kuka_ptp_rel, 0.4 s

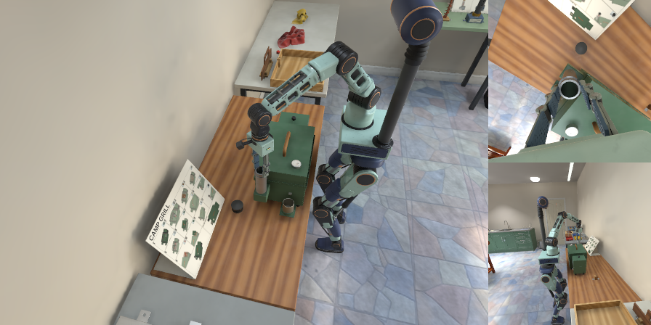R joints -56 36 -13 79 8 66 172, 410 421 311, -1 0 -100, 77 -64 0, 47. Torso joints 397. Base. Camera 216 1275 1304, 20 -65 -74, -97 -25 -5

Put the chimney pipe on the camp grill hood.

PTP_REL {A1 -0.01, A2 -0.06, A3 -0.01, A4 0.07, A5 0.00, A6 -0.04, A7 0.05}
GRIP(59.3)
